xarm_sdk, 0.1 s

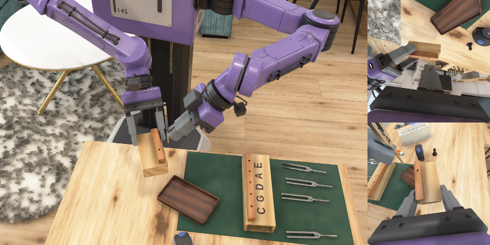R 520 192 129, 62 35 -71, 49 -87 0, 59. L 549 270 203, 28 -62 -73, 91 41 1, 3. Camera 1083 438 830, -66 -18 -73, -27 96 0
right.set_servo_cartesian([519.7, 191.7, 128.7, -179.8, -45.1, 29.3])
right.set_gripper_position(536)
left.set_servo_cartesian([548.6, 269.9, 203.3, 179.4, 43.0, 113.5])
left.set_gripper_position(25)

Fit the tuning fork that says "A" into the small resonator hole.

right.set_servo_cartesian([518.9, 193.3, 129.3, -179.7, -45.1, 29.7])
right.set_gripper_position(445)
left.set_servo_cartesian([552.3, 258.3, 194.6, 179.5, 45.2, 113.6])
left.set_gripper_position(1)
